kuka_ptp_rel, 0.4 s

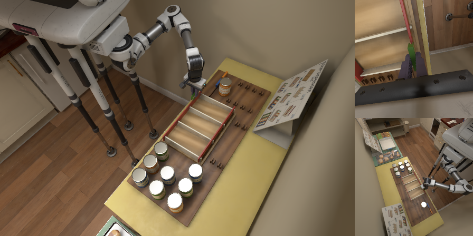R joints -75 100 87 130 81 86 46, 603 58 126, 0 0 -100, -98 18 0, 11. Torso joints 677. Base. Camera 905 -682 1093, -28 48 -83, 91 42 -6

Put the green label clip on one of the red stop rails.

PTP_REL {A1 0.05, A2 -0.13, A3 0.37, A4 0.23, A5 0.37, A6 -0.23, A7 -0.25}
GRIP(0.0)
